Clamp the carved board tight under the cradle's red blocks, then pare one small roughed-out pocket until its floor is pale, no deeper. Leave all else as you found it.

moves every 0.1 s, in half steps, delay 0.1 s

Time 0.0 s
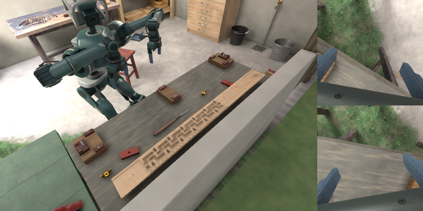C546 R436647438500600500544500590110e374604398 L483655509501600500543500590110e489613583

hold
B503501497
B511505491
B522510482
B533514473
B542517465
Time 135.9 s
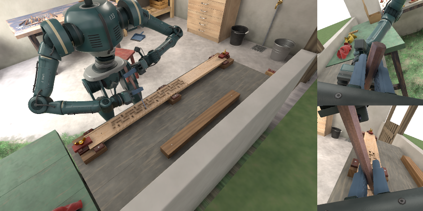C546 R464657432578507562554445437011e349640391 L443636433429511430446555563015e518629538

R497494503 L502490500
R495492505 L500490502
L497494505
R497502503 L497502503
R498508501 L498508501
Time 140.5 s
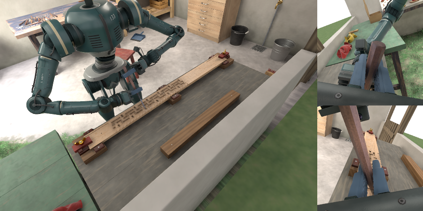C546 R463657431578507562555446436010e347639390 L443635432430511430445554564014e520627535

hold
hold
hold
R499498498 L500496500
R500492498 L502492500
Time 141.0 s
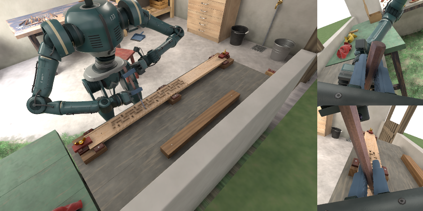C546 R463657431579507562555446436010e347639390 L443635432430511430445554564014e519628535

R506492500 L506492501
R510498501 L510498502
R508504502 L508504502
R502508500 L504508501
R500506500 L500506500
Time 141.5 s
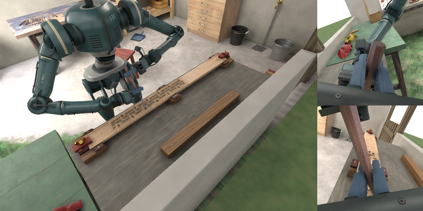C546 R465657432579507561555446436010e349639390 L444635433429511430445554564014e519628537

L500504500
hold
hold
hold
R500498500 L500496500
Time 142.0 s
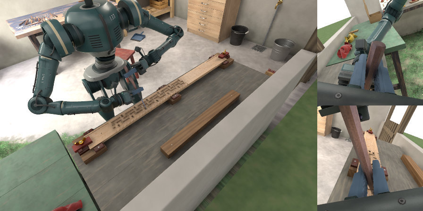C546 R465657432579507561555446436010e349639390 L444635433429511430445554564014e519628537

R500494500 L500492500
R498492500 L500492502
R498498501 L497498503
R498504501 L497504503
R500508502 L499508504
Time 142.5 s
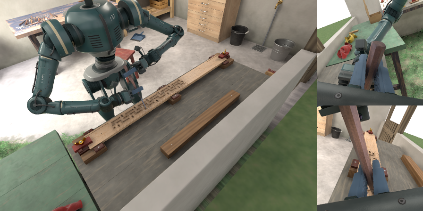C546 R464656432579507561555446436010e349639390 L444634433429511430445554564014e519627537

R500506500 L500506502
R500504500
L500502500
hold
hold
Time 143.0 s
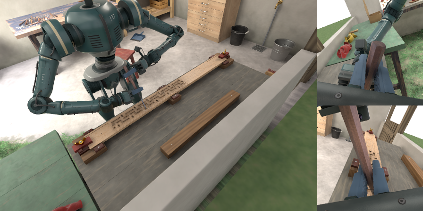C546 R464657432579507561555446436010e348640390 L444635433430511430445555564014e519628537

hold
hold
L502502499
hold
hold
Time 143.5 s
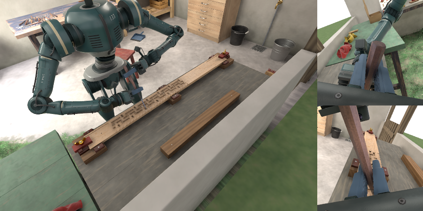C546 R464657432579507561555446436010e348640390 L444635433429511430445555564014e519628537

R500496500 L500498498e505490495
R500492500 L500494498
R498492501 L500492502
R497496503 L497498503
R497504503 L497504503
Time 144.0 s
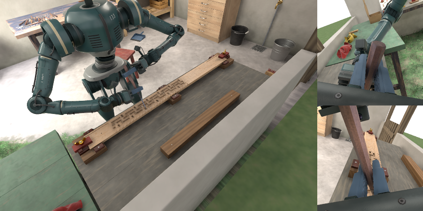C546 R464656432579507561555446436010e348639390 L444634433429511430445554564014e520626537

R498508501 L500508502
L500506500
R500502500
hold
L502502500
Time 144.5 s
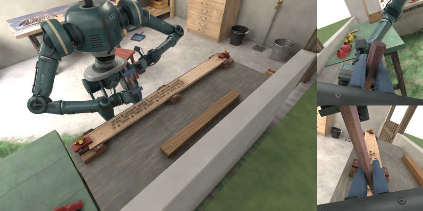C546 R464657433579507561555446436010e348639391 L443635434430511430445555564014e519627537

hold
hold
hold
R500498500 L502498499
R500494500 L502494499
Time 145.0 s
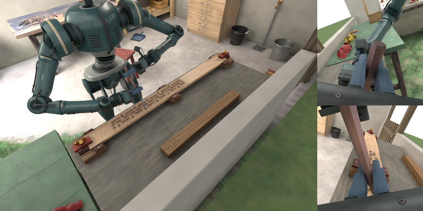C546 R464657433579507561555446436010e348639391 L443635434429511430445555564014e519627537

R500494502 L502494500
R499496504 L501498504
R499504504 L501504504
R500510502 L500510502
R500514502 L500516502
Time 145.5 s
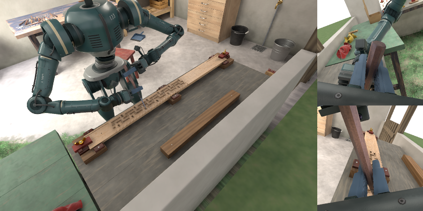C546 R464656433579507561555446436010e348639390 L443635434429511430445554564014e519627538

R497518503 L500518502
R500518502 L502518499
hold
R503514497
R505514495 L509512490
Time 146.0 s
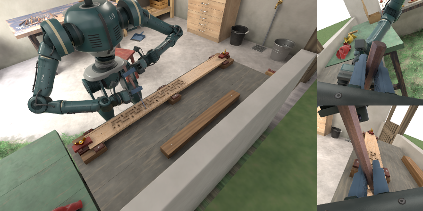C546 R463657434579507561554445437011e348640392 L442636435429511430446556563015e518628539

L511512488
R505514495
hold
R502510499 L506506493
R502500499 L506496491
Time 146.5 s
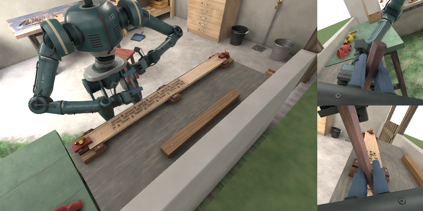C546 R464658433579507562554445437011e348640392 L443637435429511430446556563015e518629539

R503490497 L508486492
R502488499 L506486493
R500490498 L503490497
hold
hold
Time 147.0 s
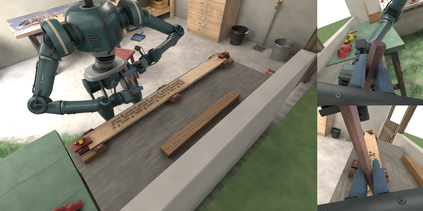C546 R464656432579507561555447436010e348639390 L444634433429511430445554564014e520626537

R500500500
hold
R500500500500500498514
hold
hold
hold
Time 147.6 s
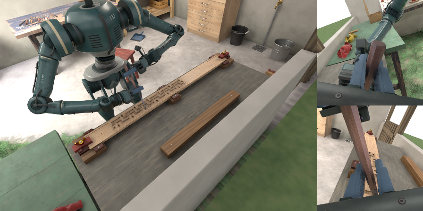C546 R464656432579507562555446436024e348639391 L444634433430511430445554564014e520626537

hold
R497496503
R494488507
R494486507
R494486507
hold
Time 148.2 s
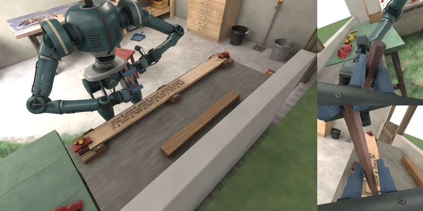C546 R463654433579507561555446436024e347638390 L444634433430511430445554564014e520626537

R500496502
hold
R500500500500500500476
R500500500
hold
hold
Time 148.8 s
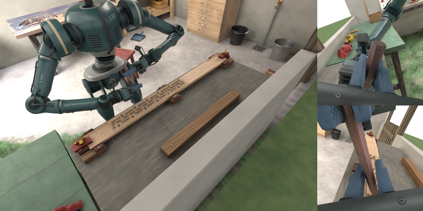C546 R463653434579507562555446436019e347638390 L444634433430511430445554564014e520626537

hold
hold
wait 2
L500500500500500500536
hold
hold
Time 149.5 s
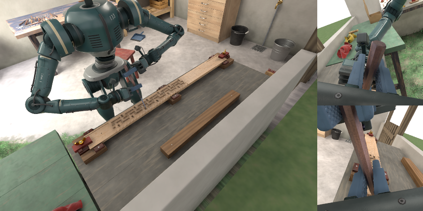C546 R463653434579507562555446436011e347638390 L444634433429511430445554564023e520626537

hold
hold
hold
L512498511
L531496531
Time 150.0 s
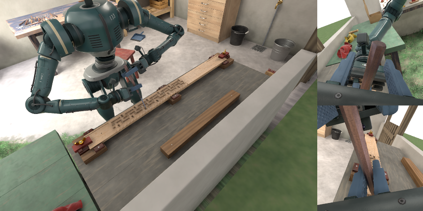C546 R463653434579507561555446436011e347638390 L444634433429511430445554564050e520626537

L546492545
L549490550
R498496501 L544498538502500499500
R494486507 L536510522510498494500
R494478507503500503500e498482483 L532522510519498490500
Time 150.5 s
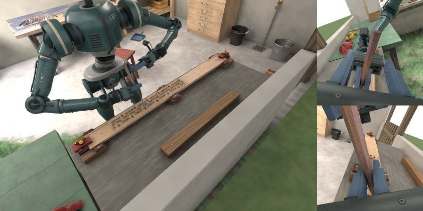C546 R463652434579507561555446436011e347638390 L455633444430514430446553565050e517621553

R500476502508498508500 L539528510526498486500
R509482490515498514500 L545532511529496483500
R521492474524500521500 L547534512530496481500
R530498464529500524500e526500494 L545534511531496483500
R532502463529500524500e530506497 L543534509531496483500
